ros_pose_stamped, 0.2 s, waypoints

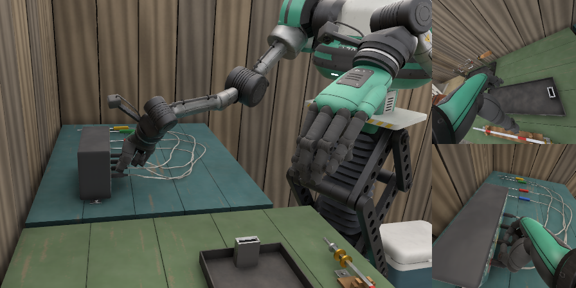R 601 -287 36, 44 -17 -88, -52 -85 -9, 0, tips 17 36 106, 18 57 108, 6 45 63, -10 43 56, -22 42 51. L 547 250 240, 0 0 -100, -100 0 0, 96, tips 15 12 123, 21 -106 124, 4 -106 125, -13 -107 122, -28 -104 102. Base. Camera 985 509 422, -63 -71 -33, -76 65 7
right_pose: {position: {x: 0.6006, y: -0.2867, z: 0.0365}, orientation: {x: 0.931, y: -0.274, z: 0.241, w: 0.023}}
right_gripper: {position: 0.0000}
right_thumb: {thumb_x: 0.0171, thumb_y: 0.0360, thumb_z: 0.1059}
right_index: {index_x: 0.0184, index_y: 0.0567, index_z: 0.1082}
right_middle: {middle_x: 0.0061, middle_y: 0.0449, middle_z: 0.0630}
right_ring: {ring_x: -0.0099, ring_y: 0.0429, ring_z: 0.0563}
right_little: {little_x: -0.0218, little_y: 0.0420, little_z: 0.0512}
left_pose: {position: {x: 0.5471, y: 0.2498, z: 0.2402}, orientation: {x: -0.707, y: 0.707, z: -0.001, w: 0.000}}
left_gripper: {position: 0.0960}
left_thumb: {thumb_x: 0.0151, thumb_y: 0.0120, thumb_z: 0.1231}
left_index: {index_x: 0.0211, index_y: -0.1056, index_z: 0.1242}
left_middle: {middle_x: 0.0040, middle_y: -0.1062, middle_z: 0.1253}
left_ring: {ring_x: -0.0126, ring_y: -0.1069, ring_z: 0.1215}
left_little: {little_x: -0.0281, little_y: -0.1044, little_z: 0.1022}
base: {forward: 0.0000, left: 0.0000, turn_left: 0.000}

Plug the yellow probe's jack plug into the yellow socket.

right_pose: {position: {x: 0.6137, y: -0.2899, z: 0.0365}, orientation: {x: 0.931, y: -0.274, z: 0.242, w: 0.022}}
right_gripper: {position: 0.0005}
right_thumb: {thumb_x: 0.0224, thumb_y: 0.0651, thumb_z: 0.0841}
right_index: {index_x: 0.0264, index_y: 0.0296, index_z: 0.0832}
right_middle: {middle_x: 0.0061, middle_y: 0.0451, middle_z: 0.0635}
right_ring: {ring_x: -0.0100, ring_y: 0.0431, ring_z: 0.0560}
right_little: {little_x: -0.0212, little_y: 0.0408, little_z: 0.0525}
left_pose: {position: {x: 0.5493, y: 0.2496, z: 0.2387}, orientation: {x: -0.707, y: 0.707, z: 0.000, w: 0.000}}
base: {forward: 0.0004, left: 0.0002, turn_left: 0.001}
